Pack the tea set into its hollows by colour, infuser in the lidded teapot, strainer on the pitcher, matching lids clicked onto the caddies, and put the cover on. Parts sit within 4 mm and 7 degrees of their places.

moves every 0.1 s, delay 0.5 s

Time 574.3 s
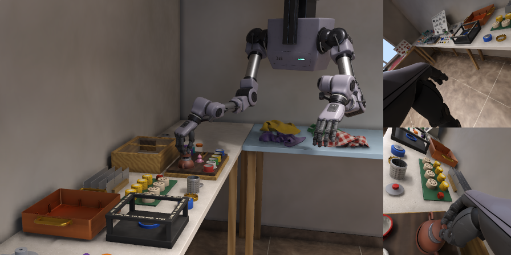C511 R495629750500600500419500441006t515534624i521556625m505553624r488543556l472540551e571578823 L624594658500600500565500576096t515512623i526395624m505394625r484394622l460398603e677574742

R501504500
R501505500
R500506500
R500506500
R499504500
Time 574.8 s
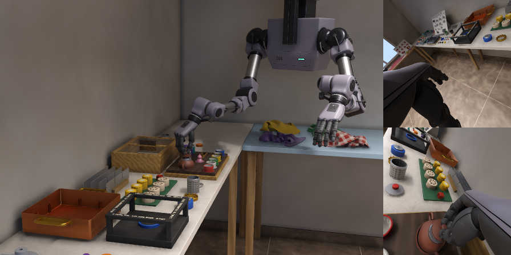C511 R496630750500600500419500441007t515534624i521556625m505554625r488543557l472539552e571578823 L624594658500600500565500576096t515512623i526395624m505394625r484394622l460398603e677574742

hold
hold
R500500500t501507498i500495499m500499499
hold
hold
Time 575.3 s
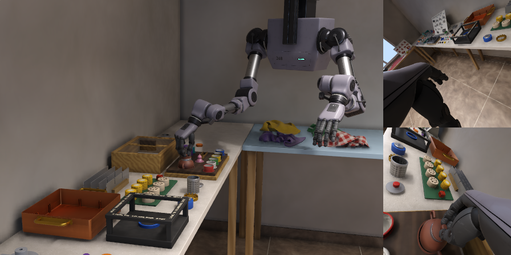C511 R496632750500600500419500441006t515533624i521556625m505554625r488543557l472539552e571578823 L624594658500600500565500576096t515512623i526395624m505394625r484394622l460398603e677574742

Rl500501499
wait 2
R501501500t501504499i500497499
Rt500501500i500499500m500499500l500499501
Rt500499500i500501500m500501500
R500501501
Rt500499500i500501500m500502500
R500500500t500499500i500501500m500502500
R500494500t500495500i500505500m500505500
R500485500t500493500i501511499m500511500r500499504l500499503
R500470500t501490500i501512500m500513501r500499505l500499505
R500457501t501490500i501512500m500514500r500499505l500499505
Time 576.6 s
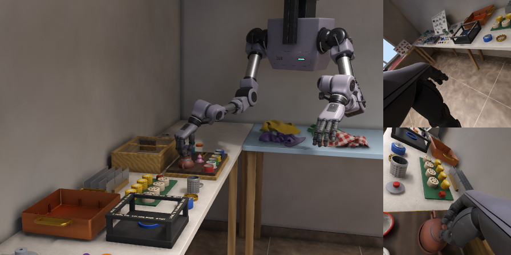C511 R496632750500600500419500441009t514532624i521557626m505554625r488543557l472539552e571578823 L624594658500600500565500576096t515512623i526395624m505394625r484394622l460398603e677574742

R498454509500503500500t500489500i501510500m500512500r500499504l500499504
R496458520500506500500t500489500i501510500m500512500r500499504
R493476536500511500500t500488500i501510500m500511500
R491493549500515499500t500489500i501511500m500511500
R489504557501518499500t500489500i501511500m500510500
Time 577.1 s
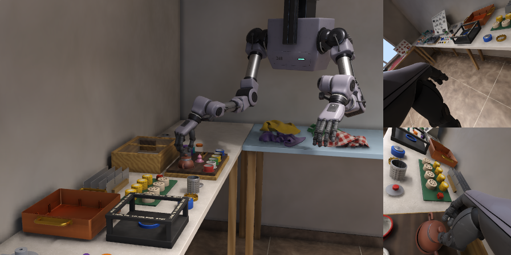C511 R496621750500600500419500441033t515522625i523570625m505569625r488541562l473538557e572578823 L624594658500600500565500576096t515512623i526395624m505394625r484394622l460398603e677574742

R489508557501518500500t500494500m500507500
R489510556500518500500
R489510557500517500500t500501500
R489510557501517500500
R490510555501517500500t500501500
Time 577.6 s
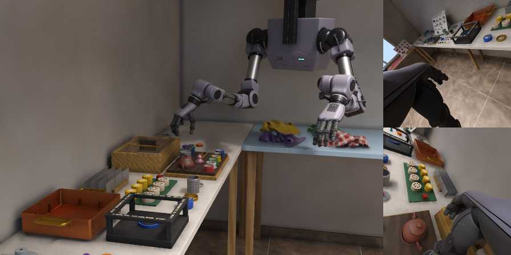C511 R492610770500600499409500459068t515505625i524587625m505587625r489540566l473537559e573584832 L624594658500600500565500576096t515512623i526395624m505394625r484394622l460398603e677574742

R490510554501517500500
R489510555500517500500
R489509555500517500500
R490510556501518500500
R490510555501517500500
